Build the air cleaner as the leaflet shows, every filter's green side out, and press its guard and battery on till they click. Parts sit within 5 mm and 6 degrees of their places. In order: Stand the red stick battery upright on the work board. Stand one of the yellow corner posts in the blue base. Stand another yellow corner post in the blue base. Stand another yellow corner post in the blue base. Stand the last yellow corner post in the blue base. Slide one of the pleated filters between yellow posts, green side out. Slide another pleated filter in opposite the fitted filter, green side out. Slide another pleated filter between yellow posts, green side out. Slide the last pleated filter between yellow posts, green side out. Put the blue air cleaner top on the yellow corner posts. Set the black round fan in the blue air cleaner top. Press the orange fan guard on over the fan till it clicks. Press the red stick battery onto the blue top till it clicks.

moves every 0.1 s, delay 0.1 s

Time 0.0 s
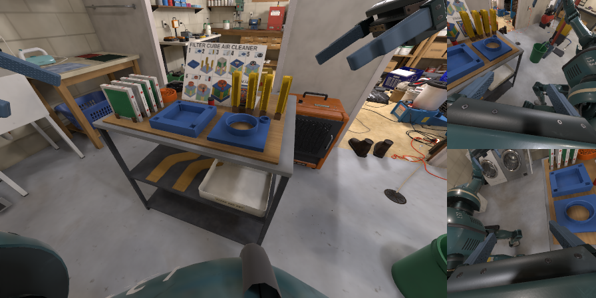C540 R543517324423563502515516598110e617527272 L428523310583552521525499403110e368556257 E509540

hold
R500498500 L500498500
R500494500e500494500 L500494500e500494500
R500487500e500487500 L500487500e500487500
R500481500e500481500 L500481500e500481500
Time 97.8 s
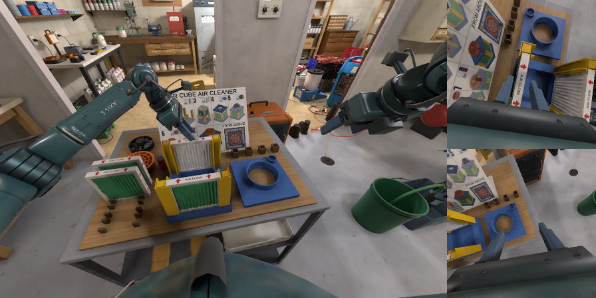C541 R572560335497583555600500505070e630540262 L471581362547588510521500402035e406559298 E496541

L460488491
L451502489
L449512488
L449515488499500500500
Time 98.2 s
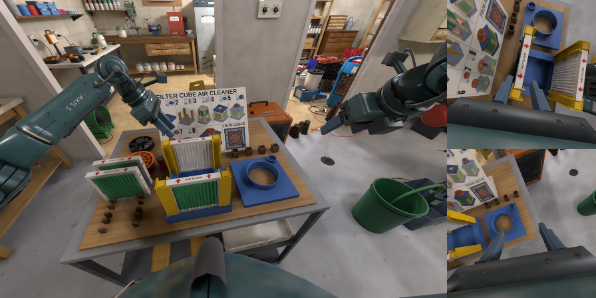C541 R572560335497583555600500506070e630540262 L453578358547588510521500402037e397556292 E496541

L449515488
L449515488
L449515488
L449516489
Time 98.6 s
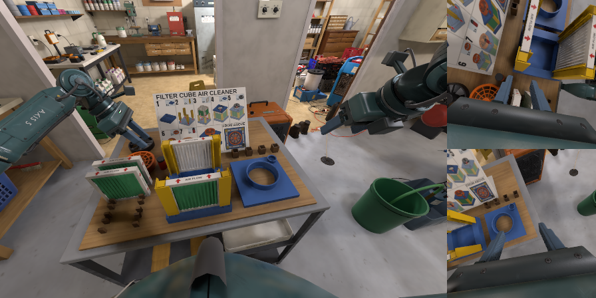C541 R572560335497583555600500506070e630540262 L431584353547588510521500402037e385559281 E496541

L450517489
L453516489499501500500
L459515490
L472513494500500500500
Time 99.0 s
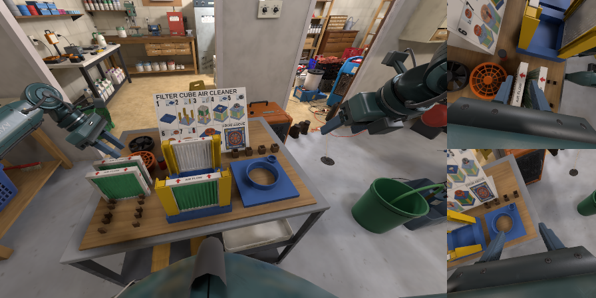C541 R572560335497583555600500505070e630540262 L410591348547588509520499402037e378559271 E496541

L483510496
L492505498
L497501500
hold
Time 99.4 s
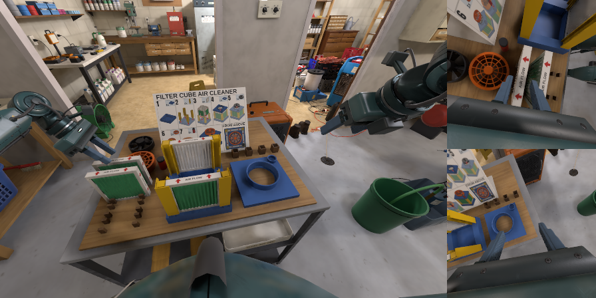C541 R572560335497583555600500505070e630540262 L404594346547588509521499402037e376560268 E496541

hold
L500500500
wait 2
L504509500
L508518500
L510524500500500501500
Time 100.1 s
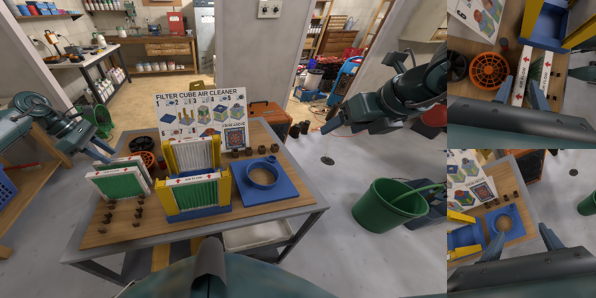C541 R572560335497583555600500505070e630540262 L404595346547588509521499402037e376560268 E496541

L509525501
L508522501
L506515501
L503508501
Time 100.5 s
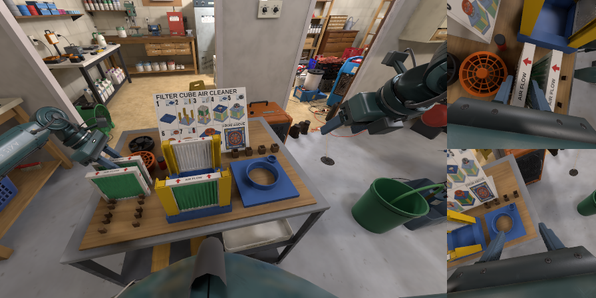C541 R572560335497583555600500505070e630540262 L408606347546588509521499402037e377564267 E496541

hold
hold
hold
L500499500501500500482
hold
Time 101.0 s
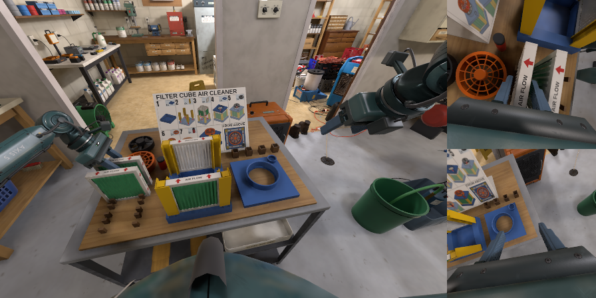C541 R572560335497583555600500505070e630540262 L409608347546588509521500402037e377565267 E496541

hold
hold
L500500500500500500497
hold
hold
L500500500500500500496
L500500500500500500508
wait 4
L500490500
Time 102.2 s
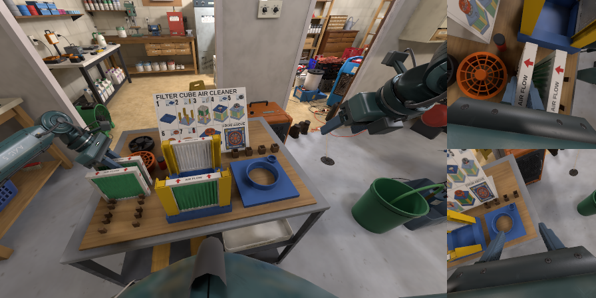C541 R572560335497583555600500505070e630540262 L409607347546588510521500402020e377565267 E496541

L500478500500499500500
L501466501500497500500
L503459503499493500500
L509454507500489500500
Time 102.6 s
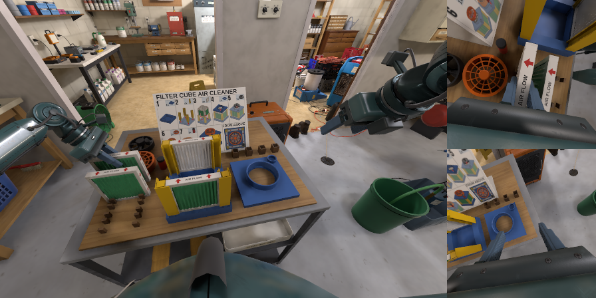C541 R572560335497583555600500505070e630540262 L409599347546588511523500403020e376562267 E496541

L516452511500485500500
L522454514500483500500
L525458517500481500500
L526462517500481500500
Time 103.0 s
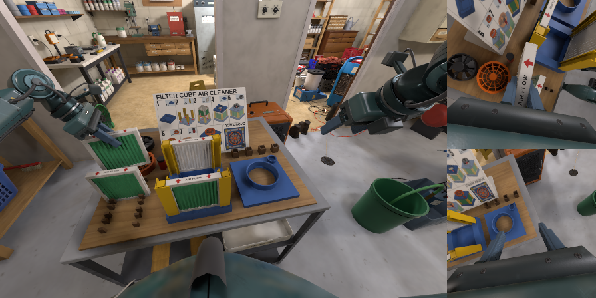C541 R572560335497583555600500505070e630540262 L415579351543588520542500409020e377556272 E496541

L526465516501481500500
L526467515501481500500
L527469513500481500500
L530473509500481500500
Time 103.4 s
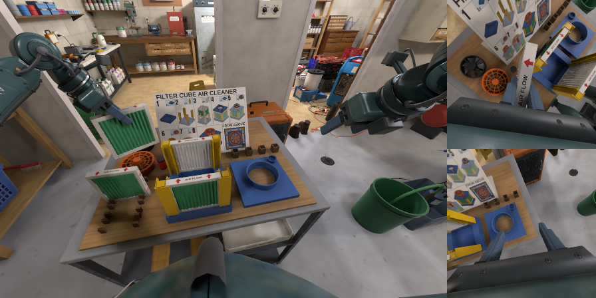C541 R572560335497583555600500505070e630540262 L426564358535588531566500425020e382551280 E496541

L532478504501481500500
L535483500501481500500
L537488497500482499500
L539492495500482499500
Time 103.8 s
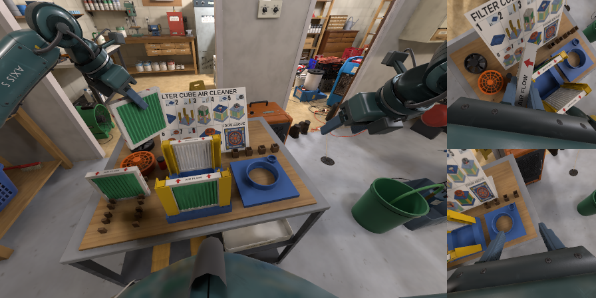C541 R572560335497583555600500505070e630540262 L440554361525588540584500446020e389546288 E496541

L539496493500481500500
L540498491500481500500
L541499490500481500500
L542501489500481500500e529484517
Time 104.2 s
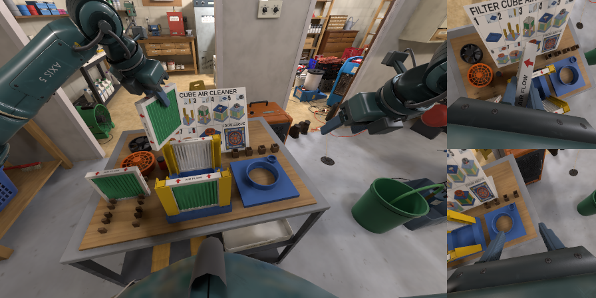C541 R572560335497583555600500505070e630540262 L457552358514588545596500471020e398542295 E496541

L543503488501481500500e529473514
L545504487501481500500e533470513
L547505486500482499500e539469512
L545506487500484499500e539471509
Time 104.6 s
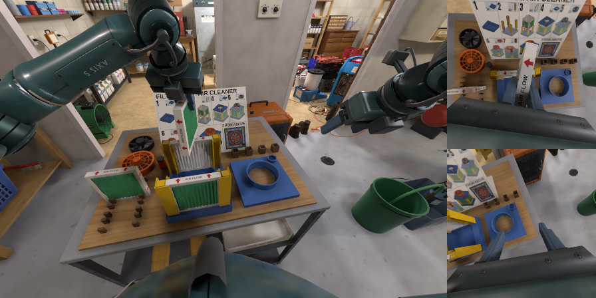C541 R572559335497583555600500505070e630540262 L476552353500588548600500499020e412533302 E496541

L539507489500486500500e536474505
L528507491500491500500e528483503
L517506494500495500500
L508503498500497499500
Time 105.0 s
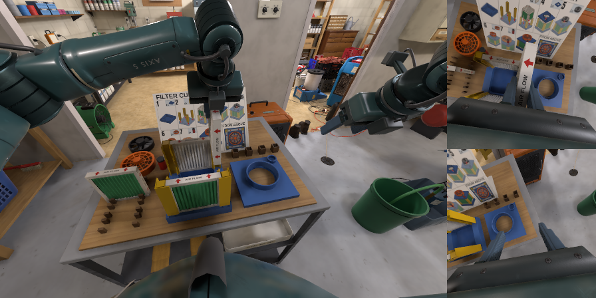C541 R572560335497583555600500505070e630540262 L493555348491588547598501518020e427522304 E496541

L503501499
hold
L500500500
hold
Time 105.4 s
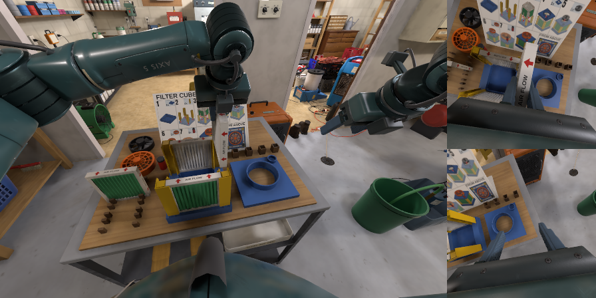C541 R572560335497583555600500505070e630540262 L495556347490588546598500521020e429522305 E496541

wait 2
L500506501500500499500
L501511501
L501513501499500499500
L500513500
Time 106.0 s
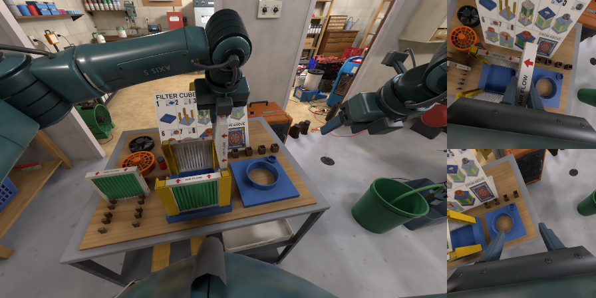C541 R572560335497583555600500505070e630540262 L495559348491588547598499521020e429524305 E496541

L499516500
L500521500
L500529500
L500535500
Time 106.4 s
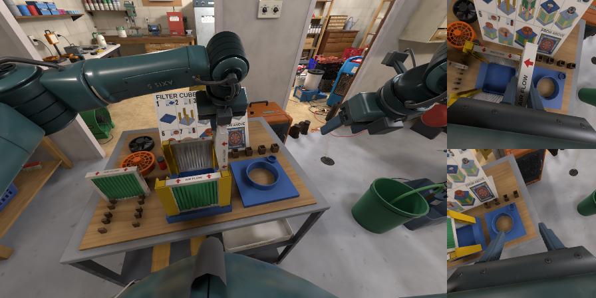C541 R572560335497583555600500505070e630540262 L495566348492589546598498521020e428528306 E496541

L500537500
L500537499
L500537499
L500536500500501500500
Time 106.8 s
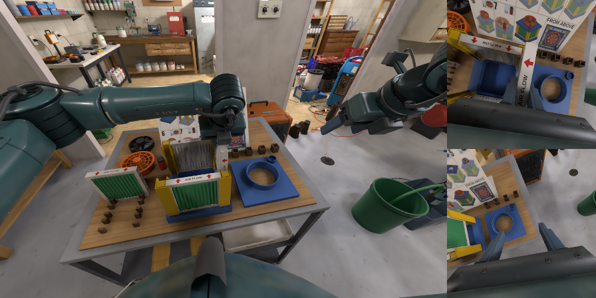C541 R572560335497583555600500505070e630540262 L495581348491588546598499521020e427536307 E496541

L500530500
L500523499
L500516499
L500512500
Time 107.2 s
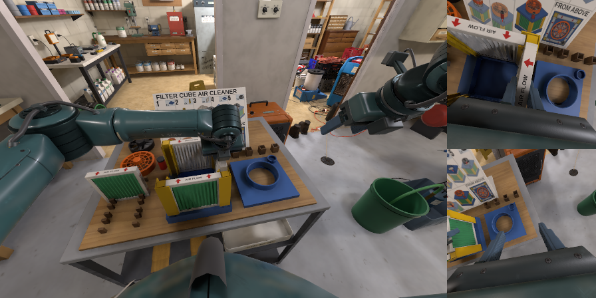C541 R572560335497583555600500505070e630540262 L495595348491588546598499521020e427543307 E496541

L500506500
L500502500
hold
hold
L500502499500500500514
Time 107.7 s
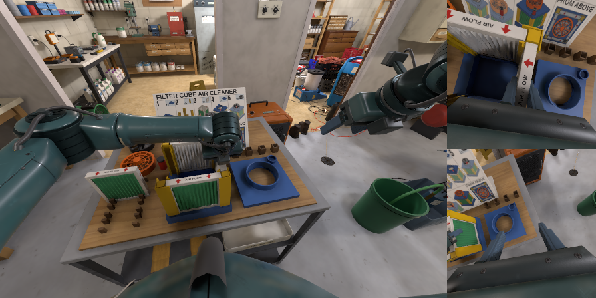C541 R572560335497583555600500505070e630540262 L495597348491588546598499521020e427544307 E496541

hold
hold
hold
hold
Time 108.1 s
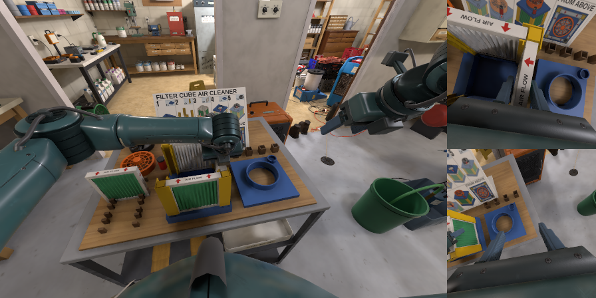C541 R572560335497583555600500505070e630540262 L495598348491588546598499521034e427544307 E496541

hold
L500491501
L500483501
L500478500
L500477500
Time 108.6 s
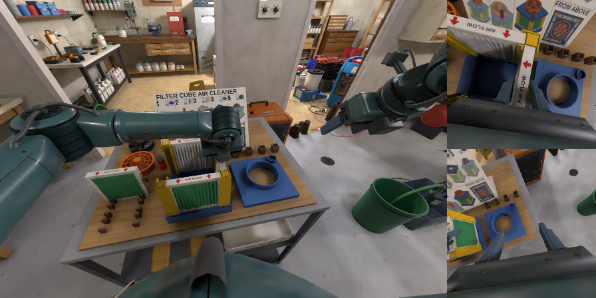C541 R572560335497583555600500505070e630540262 L495593348491588546598499521034e427543307 E496541

L499475500500497500500
L497474500500495500500
L492473499500492500500
L485475499500489500503
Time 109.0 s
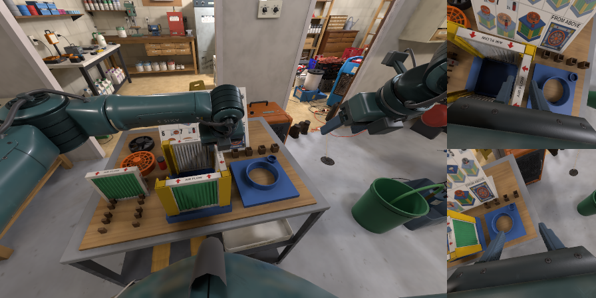C541 R572560335497583555600500505070e630540262 L494582348490588546597498525034e427537307 E496541

L474480498500486500500
L464485496500483500500e481488494
L460492495500481500500e478484492
L460498495500481500500e478485491
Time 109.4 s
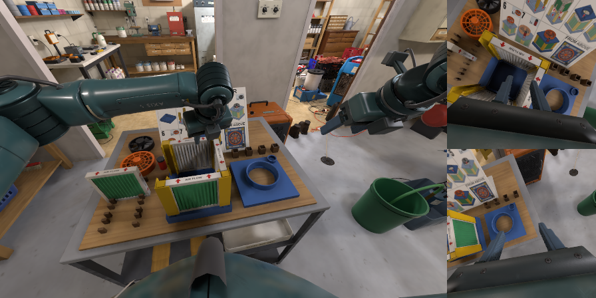C541 R572560335497583555600500506070e630540262 L480574346479588541587498549037e420530304 E496541

L461502495500481500500e479485490
L463504495500480500500e482489491
L464504494500480500500e483492491
L465505494499481500500e483490490
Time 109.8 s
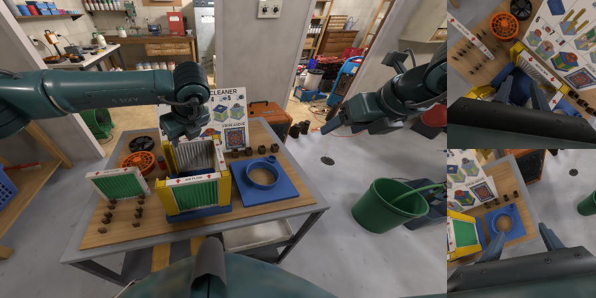C541 R572560335497583555600500505070e630540262 L466575344469588535572498570037e413526301 E496541

L466506495500481500500e485493491
L467506495500481501500e486493491
L467508494500481501500e487493491
L467508495500481500500e485497491
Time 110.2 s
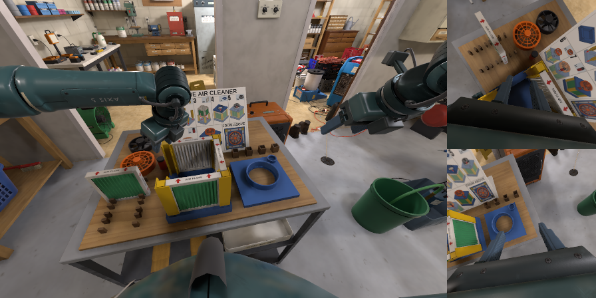C541 R572559335497583555600500505070e630540262 L450578341459588523546498589037e405522296 E496541

L467510494500481500500e484502491
L466511494500481500500e483507491
L466511494500481500500
L466512494500481500500
